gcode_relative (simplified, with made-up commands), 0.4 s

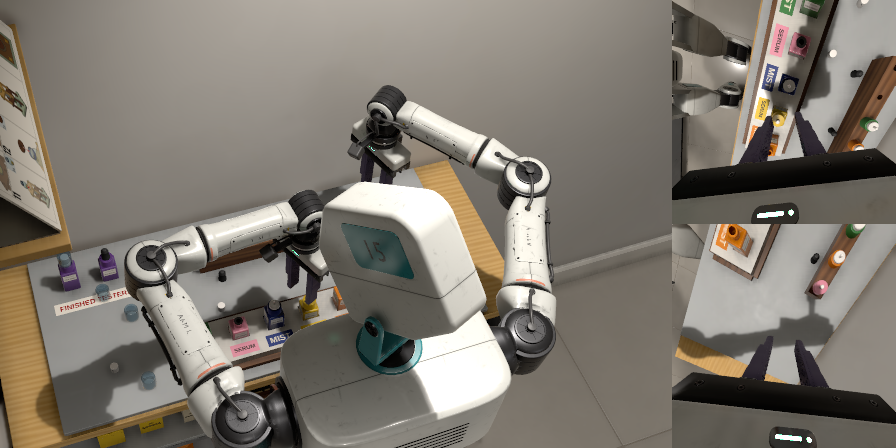R 573 -208 157, 0 0 -100, 94 34 0, 40. L 409 9 119, 0 0 -100, 91 42 0, 41. Base. Camera -544 404 1728, 54 -26 -80, -35 -94 7

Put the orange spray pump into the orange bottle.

T1 G91 G1 X7.4 Y67.2 Z-4.6 A0.0 B-0.3 C32.5 S40.4
T2 G91 G1 X41.6 Y79.5 Z26.2 A-0.2 B-0.1 C24.9 S40.8
